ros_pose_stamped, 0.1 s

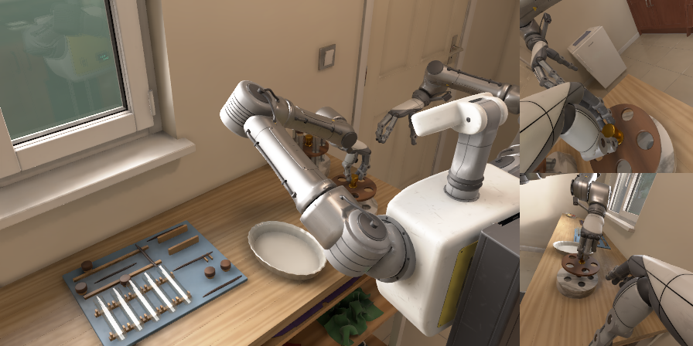R 558 -368 1026, -24 28 -93, 35 92 19, 104, tips 9 -10 133, 25 112 135, 6 113 135, -11 113 131. L 506 -140 989, 1 0 -100, 2 100 0, 19, tips 15 -30 134, 26 -65 135, 6 -65 135, -11 -46 61. Base. Camera -424 741 1799, 73 -42 -54, -51 -86 -1
right_pose: {position: {x: 0.5579, y: -0.3680, z: 1.0255}, orientation: {x: -0.162, y: -0.969, z: -0.120, w: 0.145}}
right_gripper: {position: 0.1037}
right_thumb: {thumb_x: 0.0088, thumb_y: -0.0100, thumb_z: 0.1331}
right_index: {index_x: 0.0249, index_y: 0.1123, index_z: 0.1349}
right_middle: {middle_x: 0.0065, middle_y: 0.1127, middle_z: 0.1353}
right_ring: {ring_x: -0.0113, ring_y: 0.1131, ring_z: 0.1313}
left_pose: {position: {x: 0.5064, y: -0.1400, z: 0.9888}, orientation: {x: 0.008, y: 1.000, z: 0.002, w: 0.004}}
left_gripper: {position: 0.0191}
left_thumb: {thumb_x: 0.0151, thumb_y: -0.0297, thumb_z: 0.1340}
left_index: {index_x: 0.0260, index_y: -0.0649, index_z: 0.1354}
left_middle: {middle_x: 0.0062, middle_y: -0.0652, middle_z: 0.1351}
left_ring: {ring_x: -0.0107, ring_y: -0.0459, ring_z: 0.0607}
base: {forward: 0.0000, left: 0.0000, turn_left: 0.000}

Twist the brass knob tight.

right_pose: {position: {x: 0.5599, y: -0.3663, z: 1.0249}, orientation: {x: -0.162, y: -0.969, z: -0.119, w: 0.146}}
right_thumb: {thumb_x: 0.0088, thumb_y: -0.0099, thumb_z: 0.1331}
right_index: {index_x: 0.0249, index_y: 0.1122, index_z: 0.1349}
right_middle: {middle_x: 0.0065, middle_y: 0.1127, middle_z: 0.1354}
right_ring: {ring_x: -0.0114, ring_y: 0.1130, ring_z: 0.1314}
left_pose: {position: {x: 0.5075, y: -0.1385, z: 0.9887}, orientation: {x: 0.190, y: 0.982, z: 0.000, w: -0.001}}
left_gripper: {position: 0.0045}
left_thumb: {thumb_x: 0.0151, thumb_y: -0.0427, thumb_z: 0.1310}
left_index: {index_x: 0.0250, index_y: -0.0599, index_z: 0.1334}
left_middle: {middle_x: 0.0062, middle_y: -0.0602, middle_z: 0.1331}
left_ring: {ring_x: -0.0107, ring_y: -0.0470, ring_z: 0.0602}
